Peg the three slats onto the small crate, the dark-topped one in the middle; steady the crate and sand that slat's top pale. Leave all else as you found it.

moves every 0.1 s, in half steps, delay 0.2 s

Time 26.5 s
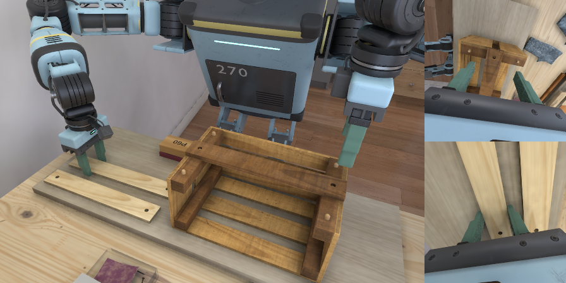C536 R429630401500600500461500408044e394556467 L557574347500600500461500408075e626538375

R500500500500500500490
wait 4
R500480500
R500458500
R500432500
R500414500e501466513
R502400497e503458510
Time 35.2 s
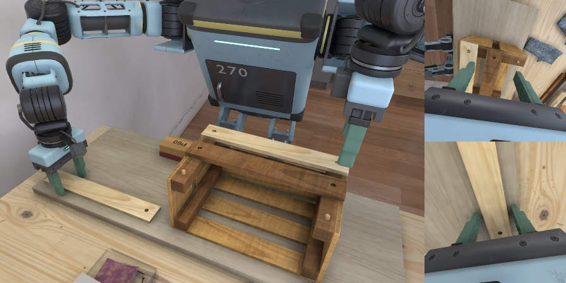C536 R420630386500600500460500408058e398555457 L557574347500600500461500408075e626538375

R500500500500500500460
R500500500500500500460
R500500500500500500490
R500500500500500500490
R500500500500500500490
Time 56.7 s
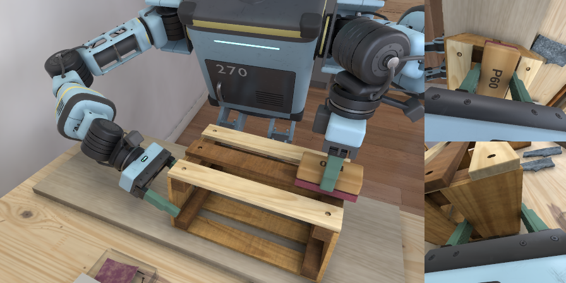C536 R492615362585538462459500409083e406586449 L558591347500600500460500408051e630545376

L428520535
L431520531
L484520508e491500496
L540520482
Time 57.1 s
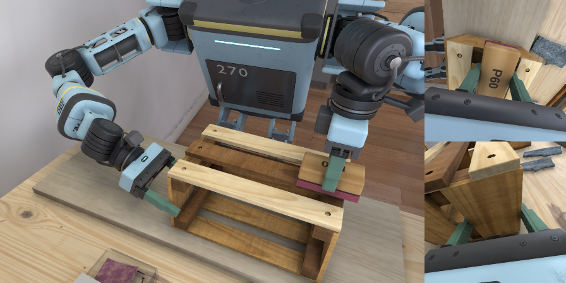C536 R492615362584538462459500409083e406586449 L551591350500600500460500408051e622544373

L573518466
L571518467
L517518493
L462518519
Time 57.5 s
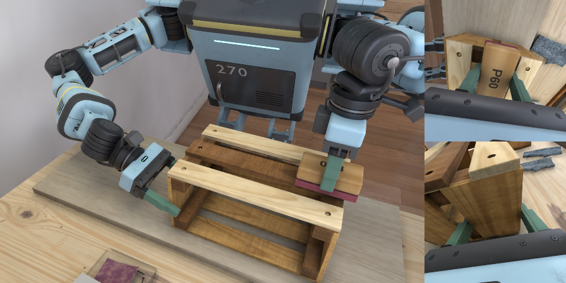C536 R492615362585538462459500409083e406586449 L558591347500600500460500409051e630545376

L428520535e449494478
L432520533e448492480
L484520508e489504495
L540518482e533510512
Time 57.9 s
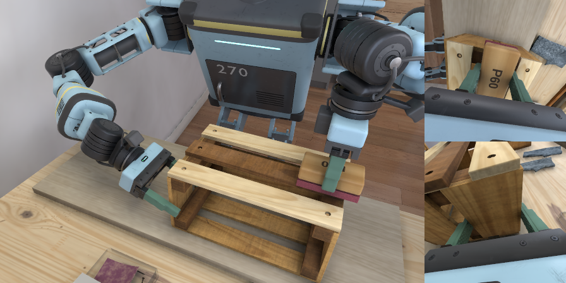C536 R492616362584538462459500409083e406586449 L551591350500600499460499408051e622544373

L573518466
L571518467
L517518493
L462518519
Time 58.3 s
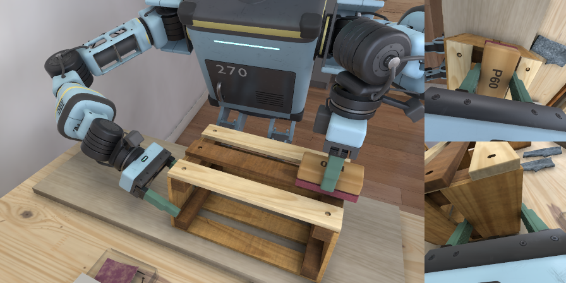C536 R492615362585538462459500409083e406586449 L558591347499600500460500409051e630545376

L427520534e448494477
L431520531503500500500e452494481
L484520508e489504495
L542518483e532512511
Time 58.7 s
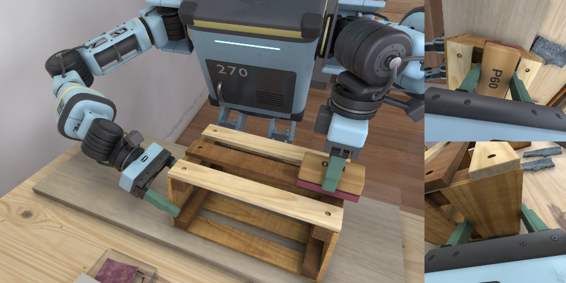C536 R492615362585538462459500409083e406586449 L550591350500600499460499408051e622543373

L573518466e550516519
L569518469
L517518493
L462518519
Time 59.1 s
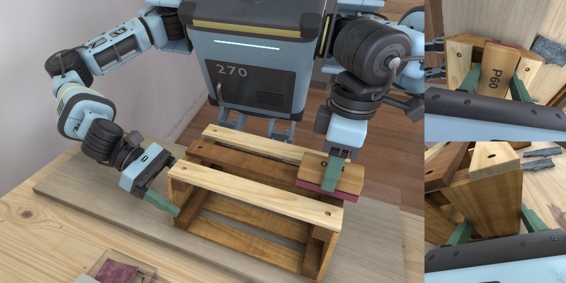C536 R492615362585538462459500409083e406586449 L558591347499600500460500408051e630545376

L428520535
L432520533e452494481
L484520508
L539518484
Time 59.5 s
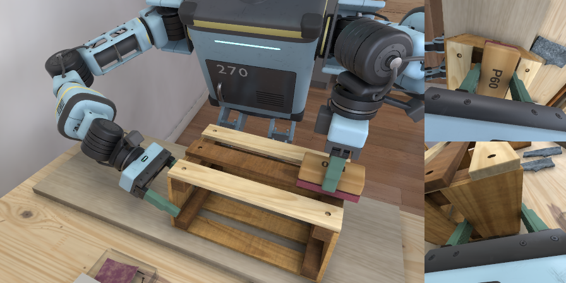C536 R492615362585538462459500409083e406586449 L551591350500600500460499408051e623544373

L572518468
L571518467
L517518493
L462518519e471498486
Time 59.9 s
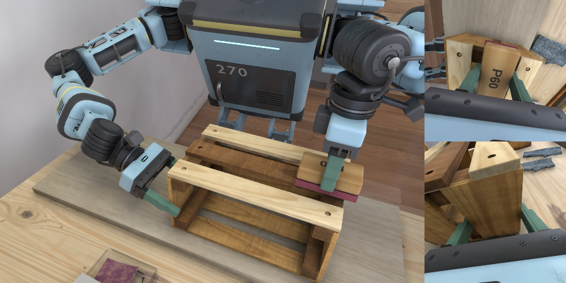C536 R492615362585538462459500409083e406586449 L558591347499600500460500408051e630546376

L427520534e451488479
L427520534
L454520523
hold
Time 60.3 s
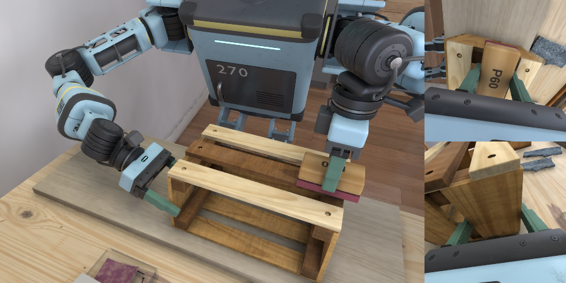C536 R492615362585538462459500409083e406586449 L550591350500600500460499408051e622543373

hold
L495520504
L488520506
L455520522
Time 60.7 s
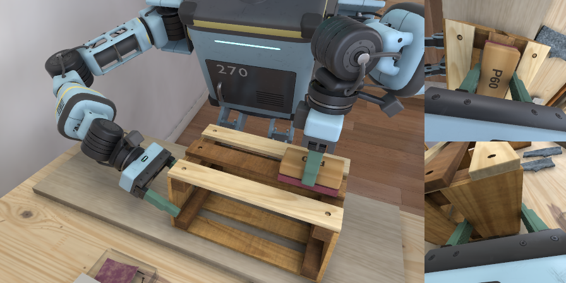C536 R492615362585538462459500409083e406586449 L547591351500600499460499408051e621543372

L418522539
L383522556e396494477
L366522564e375490482
L374524559e379498490
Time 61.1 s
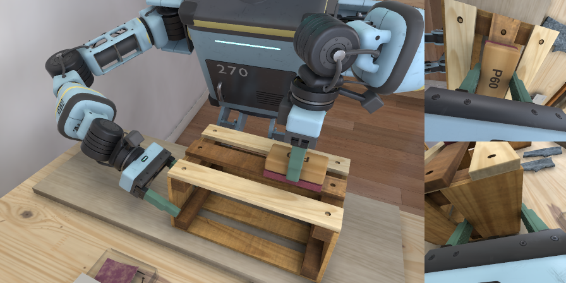C536 R492615362585538463460500409083e406586449 L535591356500600499460499408051e607541369

L405524547e406504497
L478524514e475512497
L550524479e547514497
L605522453e600518501
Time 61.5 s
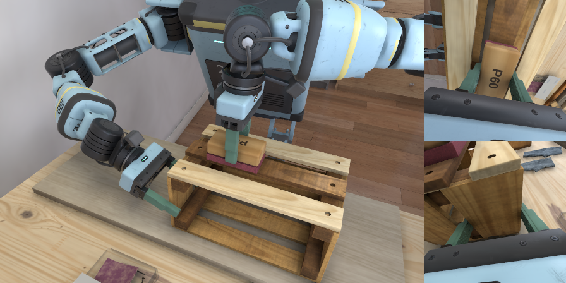C536 R492615362585538463460500409083e406586449 L513591366500600499460499408051e590540368

L631522441e622522509
L621522444e610522515
L592522458
L520522492
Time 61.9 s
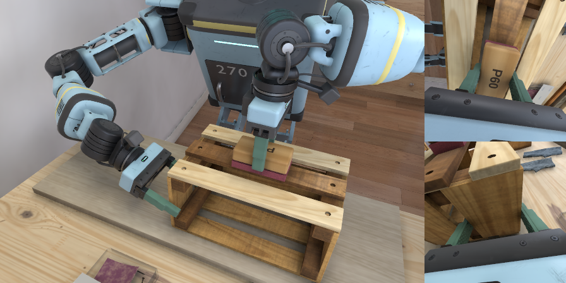C536 R492615362585538463460500409083e406586449 L534591357499600500460499408051e612542370

L451522524
L396522549e408496481
L372522561e381494484
L380524557e384500490
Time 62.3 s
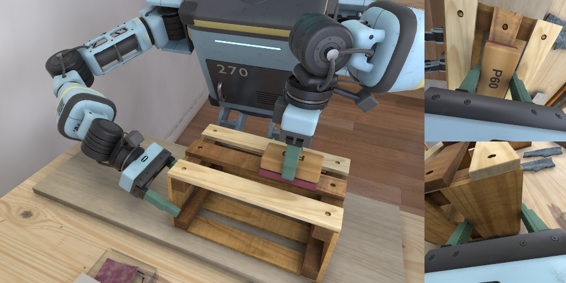C536 R492615362585538463460500409083e406586449 L534591357500600499461499408052e606541369

L409524545e411502497
L482524512e481504499
L552522478
L607522451
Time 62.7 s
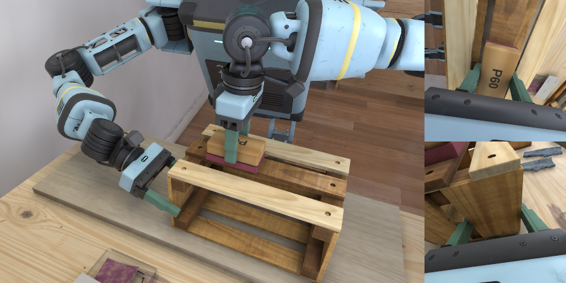C536 R492615362585538463460500409083e406586449 L512591367500600499460499408051e591539368

L629522440
L621522444e612520516
L591522459
R500500500500500500500 L521522491
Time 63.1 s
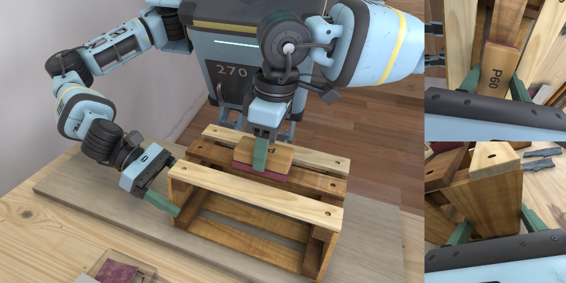C536 R492615362585538463460500408083e406587449 L534591357499600500460499408051e612542370

L451522524
L395522550e404496480
R501500498 L372522561e381492484
L380524557e385496492
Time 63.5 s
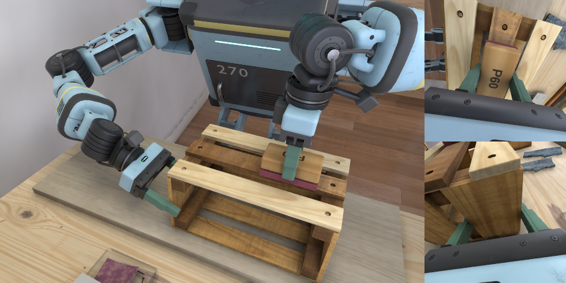C536 R492615362585538463460500409083e406586449 L534591357499600499461499408052e606541369

L409524545
L481524513
L552522478
L607522451e600516501
